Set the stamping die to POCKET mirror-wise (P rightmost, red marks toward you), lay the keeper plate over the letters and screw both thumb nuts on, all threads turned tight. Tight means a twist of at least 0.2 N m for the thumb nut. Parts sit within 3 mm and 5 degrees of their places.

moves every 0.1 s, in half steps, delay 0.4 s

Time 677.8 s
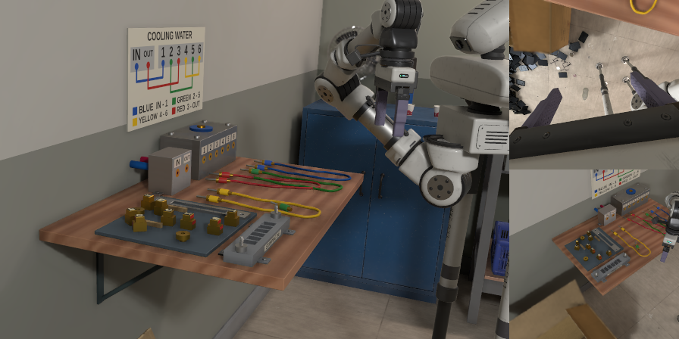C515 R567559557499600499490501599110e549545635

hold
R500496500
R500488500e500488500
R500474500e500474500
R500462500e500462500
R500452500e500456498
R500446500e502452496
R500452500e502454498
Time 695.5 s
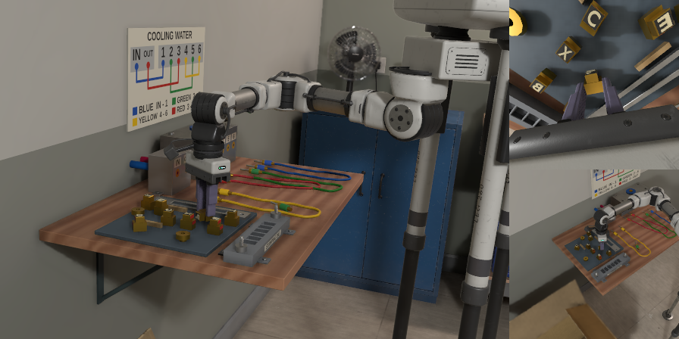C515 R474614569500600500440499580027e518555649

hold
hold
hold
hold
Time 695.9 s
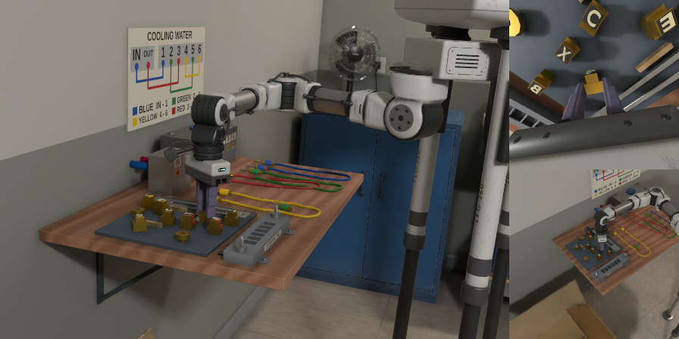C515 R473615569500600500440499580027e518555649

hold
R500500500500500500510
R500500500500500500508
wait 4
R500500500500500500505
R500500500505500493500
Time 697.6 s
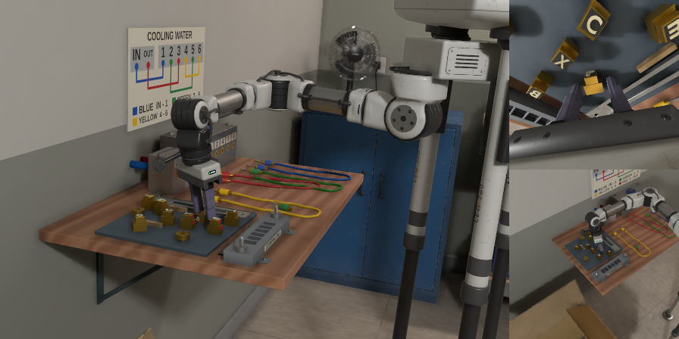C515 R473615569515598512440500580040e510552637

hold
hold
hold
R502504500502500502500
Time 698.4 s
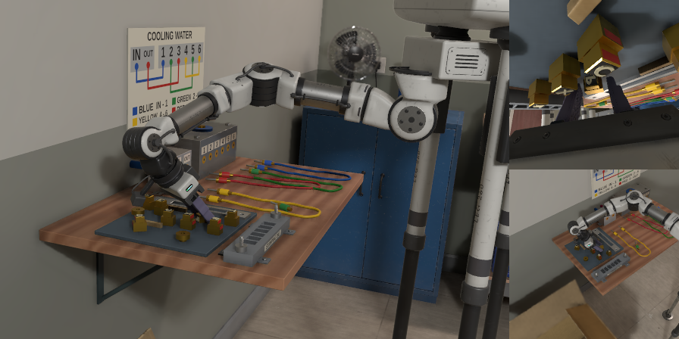C515 R473616568551577539439500579040e501546613

hold
hold
R500500500500500500493
R500498500500500500504
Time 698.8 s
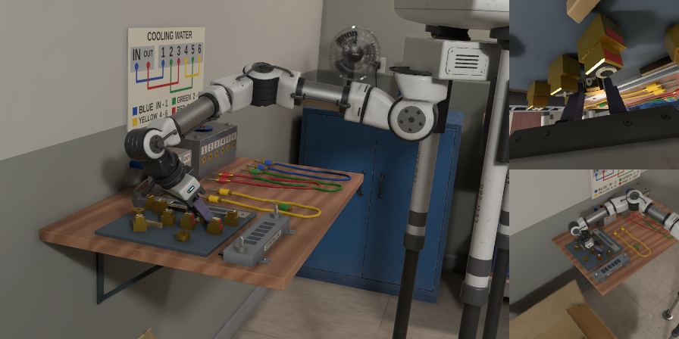C515 R474616569550577540439499579027e501546613

R500496500
R500492500
R500490500500500502500
R500492498497500506500
R500494498492500511500
R500496500484500522500
R500498502476500532500e529460568
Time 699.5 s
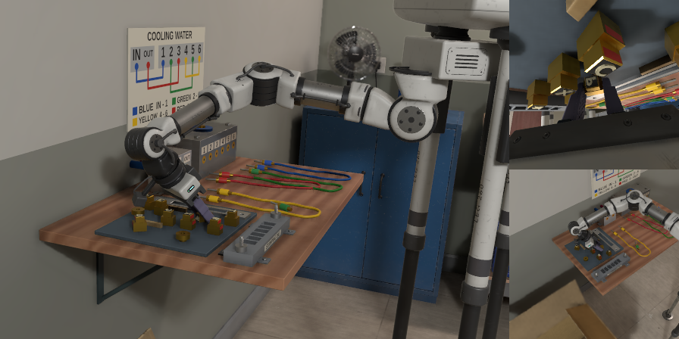C515 R474616569550577540439499579027e501545613

R502498502468500543500
R500500500461500550500
R500500500458500556500
R500500500458500556500
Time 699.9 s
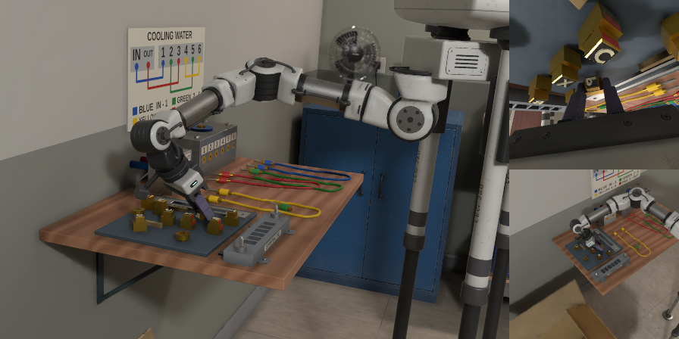C515 R474615568543583535439498579027e503542618

R500498500457500558500
R500500500455500557500
R500500500455500557500
R500500500458498556500e589558593
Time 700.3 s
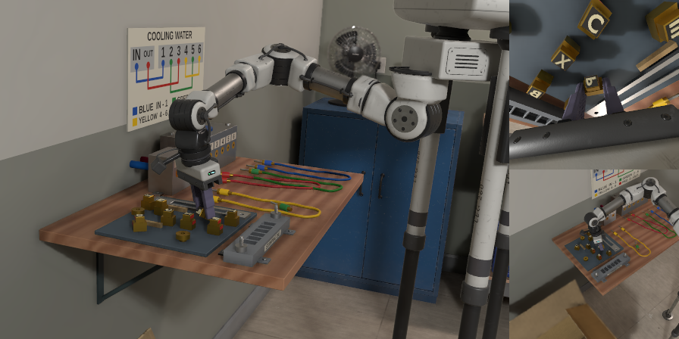C515 R474615569512599511439498580027e513535638

R500500498460498552500
R498498498463500548500
R498498498471500540500
R500498500478500531500
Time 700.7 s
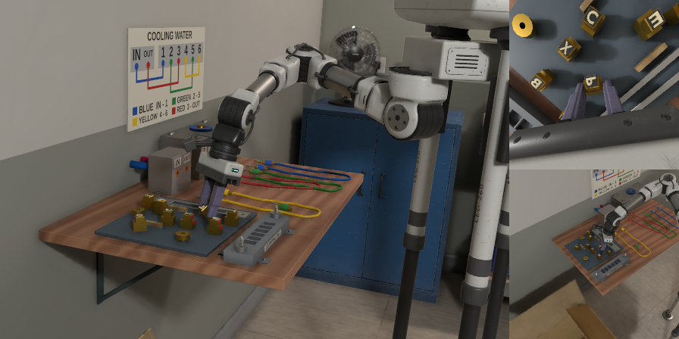C515 R473615569472594481440498580027e530537659

R498498500486500520500
hold
R498500500497500504500
hold
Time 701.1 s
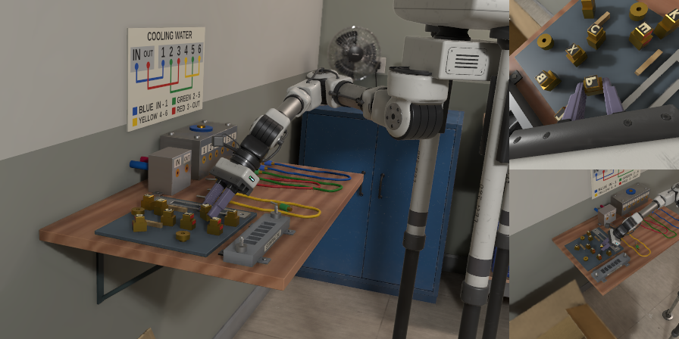C515 R474615569444572459440499580027e547555673

hold
hold
R500502500
R498504498500500498500
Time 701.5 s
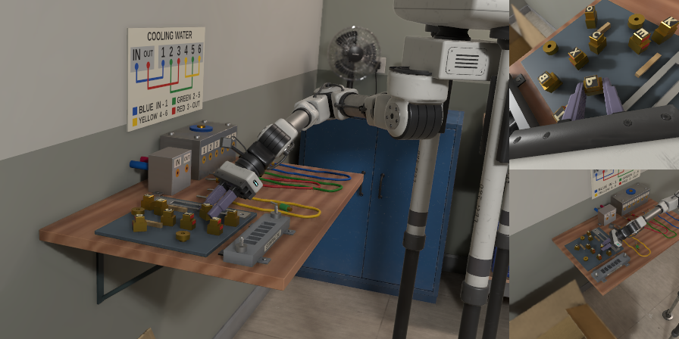C515 R473614569438564454440499580027e552563676

R499508496498500498500
R499508496
R500508498
R500508498
R500510498
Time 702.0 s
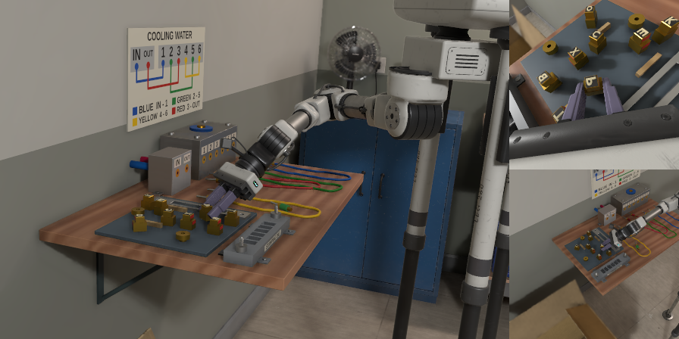C515 R473615569438564454440499580027e552564676

R500500500
hold
hold
hold
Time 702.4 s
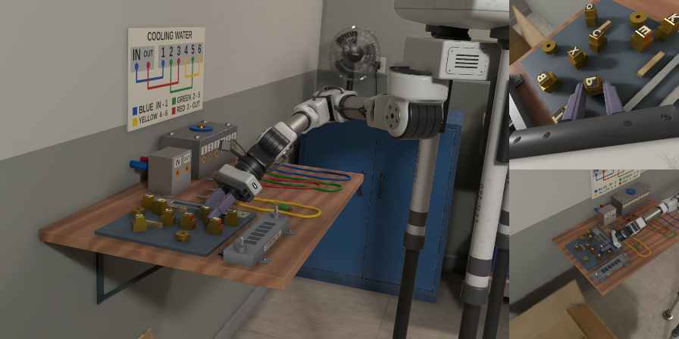C515 R473616568438564454440500580027e552565676

hold
hold
R500500498500500500513
hold
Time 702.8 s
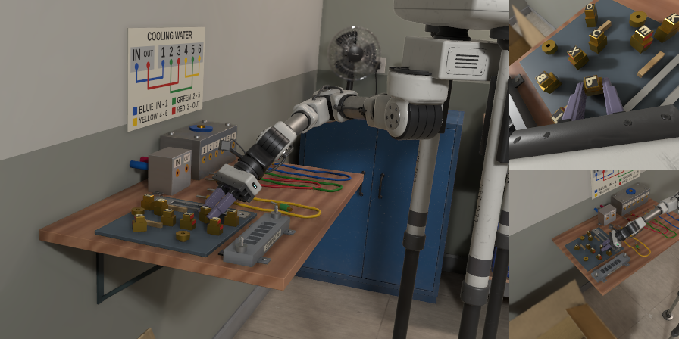C515 R473616568439564454440500580027e551564675

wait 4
R500496500
R502486500
R500472502503498494500
R500462502510500488500
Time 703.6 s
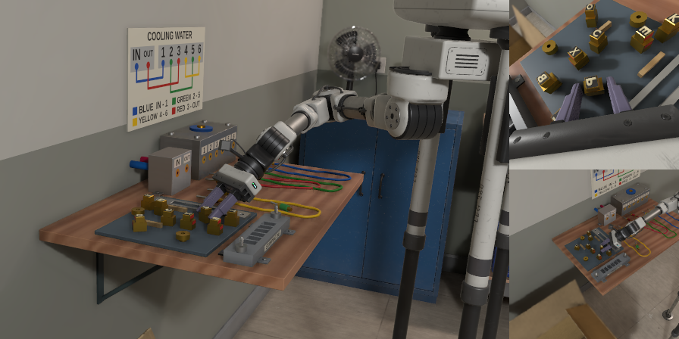C515 R473616568439564454440500580040e551565675

R500460502519500475500
R502472502529500460500e438358447
R500482502537500450500e426368426
R502490500543500442500e417406415
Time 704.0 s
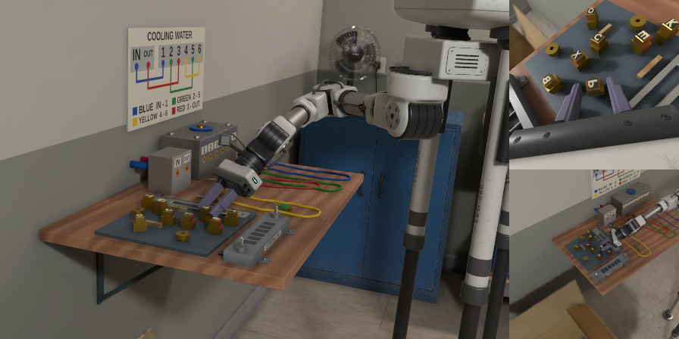C515 R473612568441566454439500579040e551561675

R504496501543498442500e415456416
R504498499538498444500e416498420
R504500501533500453500
R504500501522500469500
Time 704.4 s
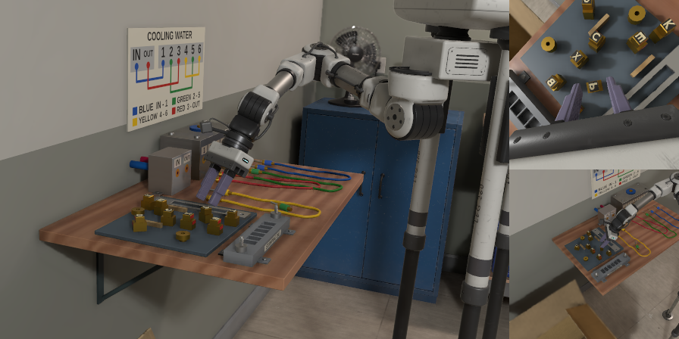C515 R473606568462588472440500580040e539535666

R502500500513500484500
hold
hold
hold
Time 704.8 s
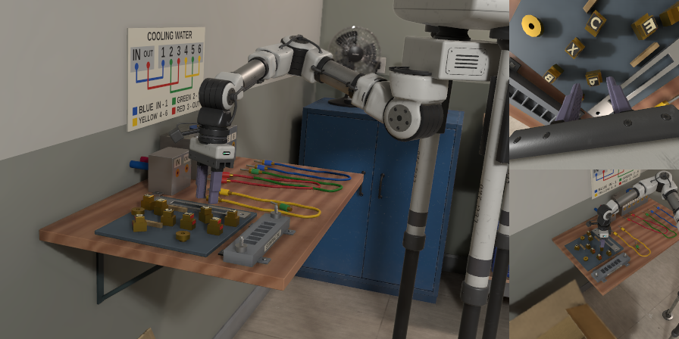C515 R474606568496600496439501579040e523530650

hold
R500500502500500500496
hold
R500506500
R500518498
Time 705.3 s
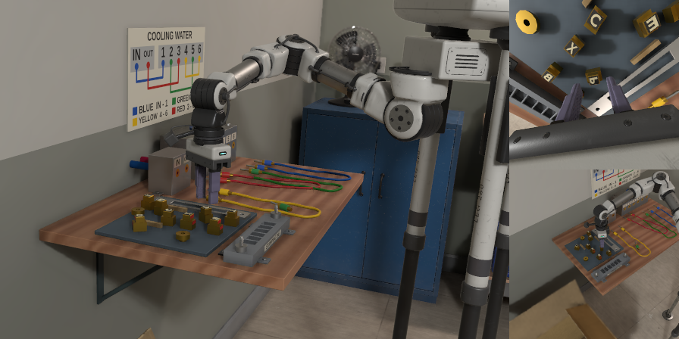C515 R474606568501600500439501579040e520530646

R500526498500500502500
R500526498
R500520498
R500516498
R498510500500498500477
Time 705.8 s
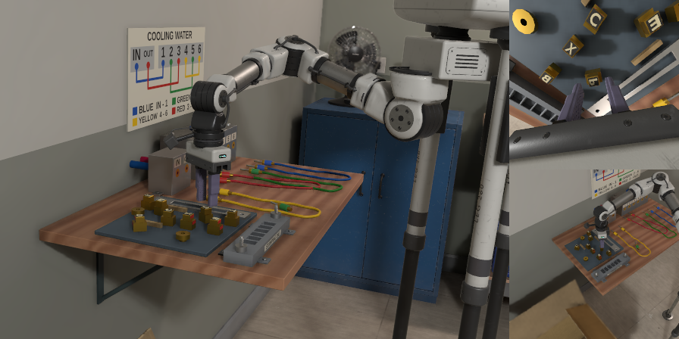C515 R474608568501600500439501579036e520531646

hold
hold
hold
hold
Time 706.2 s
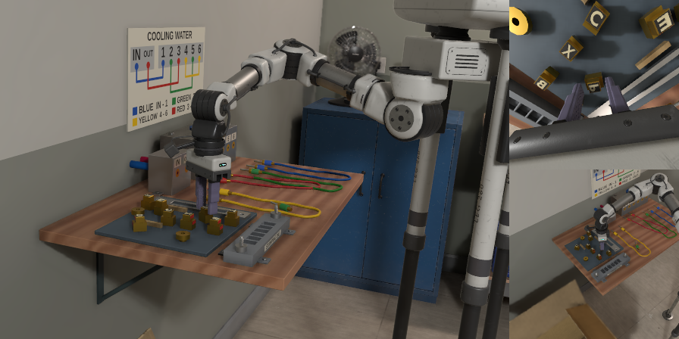C515 R474612568500600500439500579036e519533646

hold
R500494500500500500495
R500480500
R500462500
R500446500
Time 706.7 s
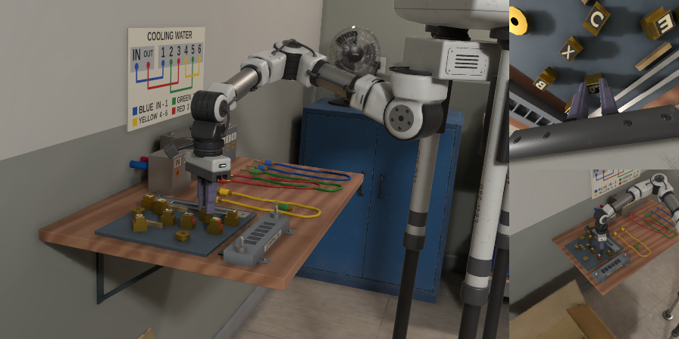C515 R474613568500600500439500579017e519533646

R502444498500506500500e507496507
R506458499502516500500e503510509
R514478498500530500500
R523490496500550500500
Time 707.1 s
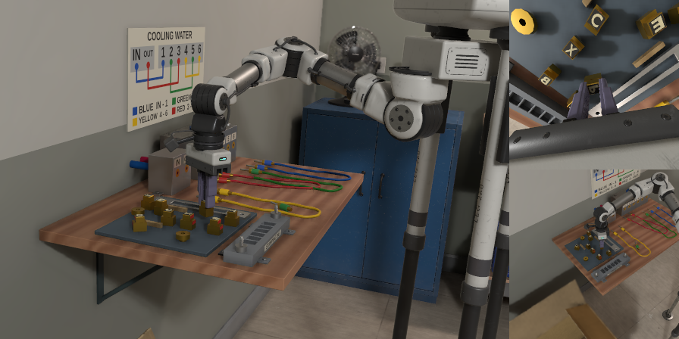C515 R474608568500600500439500579017e519531646

R534496492500570500500
R544500489502590498500e505500507
R549500488500604498500e507500509
R551500489500612500500e509494508
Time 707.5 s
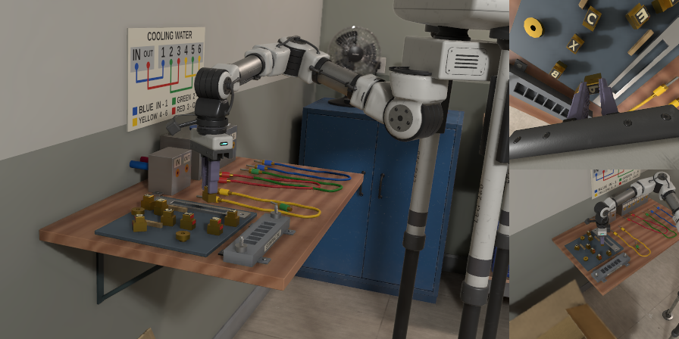C515 R476600568500600500451500587017e521531647

R553498489500614500500e507498505
R555498485500614500500e507496505
R553500487500614498500e503508507
R553500489500616498500e504498503
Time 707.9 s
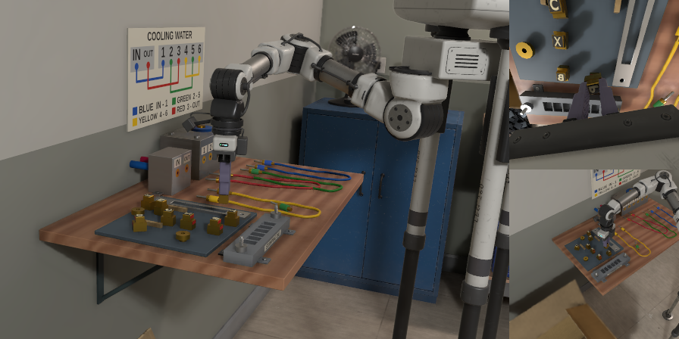C515 R485600566500600500514500599017e522529648

R553500489500614500500e501506504
R551498489502608500500e500502502
R544500489500596500500e502494498
R536500492500580498500e503486494
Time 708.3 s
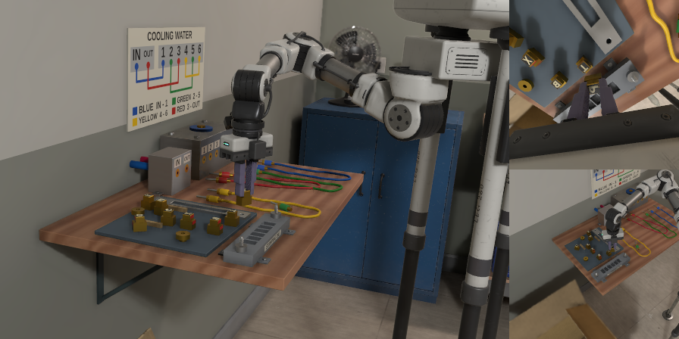C515 R496600563500600500581500559017e524528650

R527504495500558500500e498506500
R517510495500536500500e490524498
R509516497500518500500e490526500
R502522498500508498500e492518499
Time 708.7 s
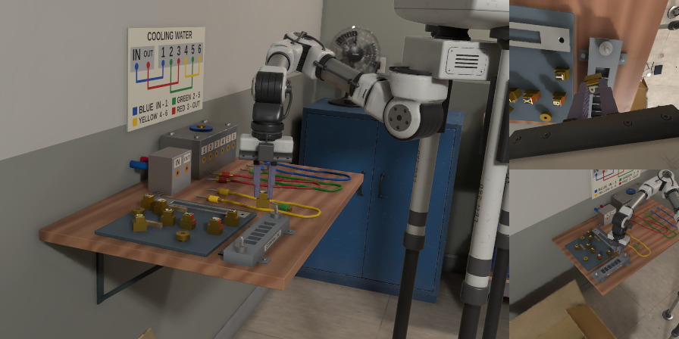C515 R504600561499600500600501498017e524528650

R502522500e494512497
R500518500e496510499
R500512500
hold
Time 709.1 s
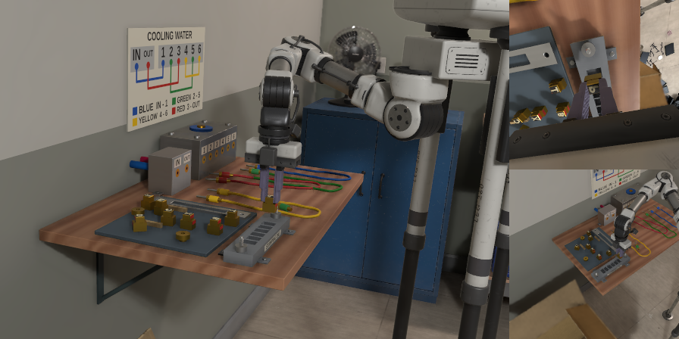C515 R509602560500600500595500468017e523531650

R500500500500500502500
hold
hold
R498500500
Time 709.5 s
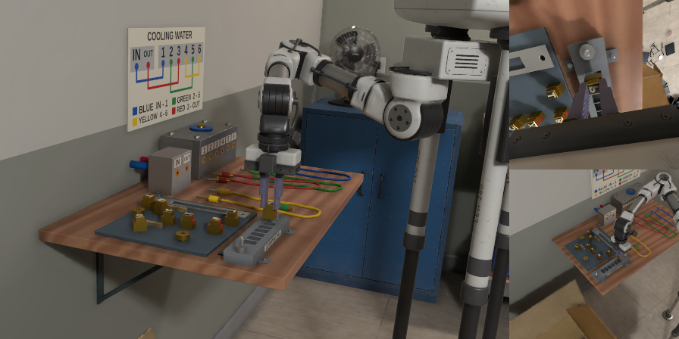C515 R509606560500600500594500467017e522533650

R498506500
R498510498
R500512498
R500512500
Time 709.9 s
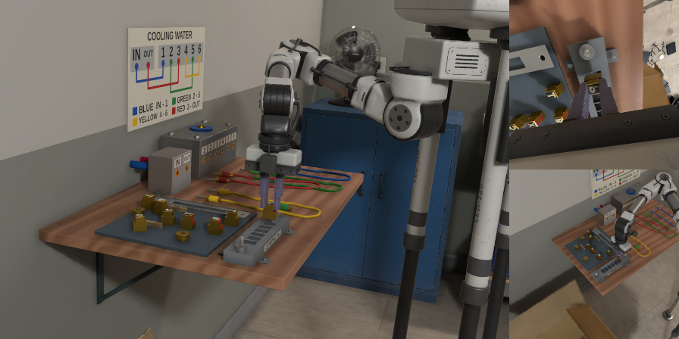C515 R509606560499600500594501467017e522533650

R500512500
R500510500
R500510500
R500512500
